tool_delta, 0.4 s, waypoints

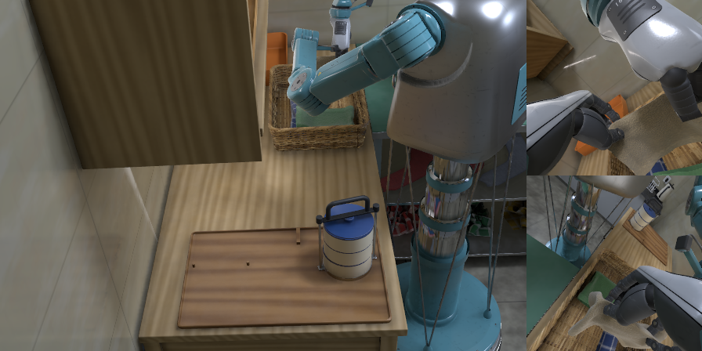R 173 1011 1806, 1 95 31, -19 31 -93, 0, tips 16 40 123, 22 56 125, 5 56 125. L 57 1012 1813, 2 95 31, 15 31 -94, 2, tips 15 -41 123, 24 -58 125, 3 -58 125. Base. Camera 1221, -5 63 78, 100 7 0

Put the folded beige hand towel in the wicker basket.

R497490530511497496499t503532483i497477489m500489494 L498494528511500496498t504469483i496523489m501513494 B500500500
